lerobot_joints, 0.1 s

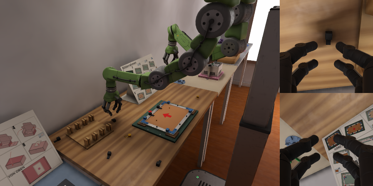R joints 15 -4 53 73 115 149 47, 518 -333 235, 12 -11 -99, 58 81 -1, 24, tips 18 -20 147, 18 20 147, -18 20 146, -18 -20 146. L joints 5 21 23 47 150 102 42, 618 234 68, 11 -3 -99, 20 98 0, 30, tips 19 23 147, 18 -23 147, -18 -23 146, -18 23 146. Torso joints 840. Base. Camera -106 913 668, 54 -72 -44, -81 -58 -3
{"right_j1.pos": 15.1, "right_j2.pos": -3.8, "right_j3.pos": 52.5, "right_j4.pos": 73.1, "right_j5.pos": 114.6, "right_j6.pos": 149.0, "right_j7.pos": 47.4, "right_grip.pos": 19, "right_thumb_x.pos": 18.2, "right_thumb_y.pos": -20.3, "right_thumb_z.pos": 146.7, "right_index_x.pos": 18.4, "right_index_y.pos": 20.0, "right_index_z.pos": 146.9, "right_middle_x.pos": -18.4, "right_middle_y.pos": 19.7, "right_middle_z.pos": 146.5, "right_ring_x.pos": -18.4, "right_ring_y.pos": -19.7, "right_ring_z.pos": 146.4, "left_j1.pos": 4.8, "left_j2.pos": 21.2, "left_j3.pos": 22.6, "left_j4.pos": 46.8, "left_j5.pos": 150.5, "left_j6.pos": 101.7, "left_j7.pos": 41.8, "left_grip.pos": 24, "left_thumb_x.pos": 18.9, "left_thumb_y.pos": 23.1, "left_thumb_z.pos": 146.5, "left_index_x.pos": 18.4, "left_index_y.pos": -23.0, "left_index_z.pos": 146.8, "left_middle_x.pos": -18.4, "left_middle_y.pos": -22.8, "left_middle_z.pos": 146.4, "left_ring_x.pos": -18.4, "left_ring_y.pos": 22.7, "left_ring_z.pos": 146.3, "t1.pos": 839.5, "forward.pos": 0.0, "left.pos": 0.0, "turn_left.pos": 0.0}

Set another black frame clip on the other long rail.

{"right_j1.pos": 15.1, "right_j2.pos": -3.9, "right_j3.pos": 52.6, "right_j4.pos": 73.2, "right_j5.pos": 114.6, "right_j6.pos": 149.1, "right_j7.pos": 47.3, "right_grip.pos": 19, "right_thumb_x.pos": 18.2, "right_thumb_y.pos": -20.8, "right_thumb_z.pos": 146.8, "right_index_x.pos": 18.4, "right_index_y.pos": 20.6, "right_index_z.pos": 146.6, "right_middle_x.pos": -18.4, "right_middle_y.pos": 19.4, "right_middle_z.pos": 146.5, "right_ring_x.pos": -18.4, "right_ring_y.pos": -19.2, "right_ring_z.pos": 146.5, "left_j1.pos": 5.1, "left_j2.pos": 21.6, "left_j3.pos": 22.0, "left_j4.pos": 46.5, "left_j5.pos": 150.9, "left_j6.pos": 100.3, "left_j7.pos": 42.0, "left_grip.pos": 24, "left_thumb_x.pos": 18.9, "left_thumb_y.pos": 22.8, "left_thumb_z.pos": 146.5, "left_index_x.pos": 18.4, "left_index_y.pos": -23.3, "left_index_z.pos": 146.8, "left_middle_x.pos": -18.4, "left_middle_y.pos": -22.9, "left_middle_z.pos": 146.4, "left_ring_x.pos": -18.4, "left_ring_y.pos": 22.8, "left_ring_z.pos": 146.3, "t1.pos": 839.5, "forward.pos": 0.2, "left.pos": -0.1, "turn_left.pos": 0.0}
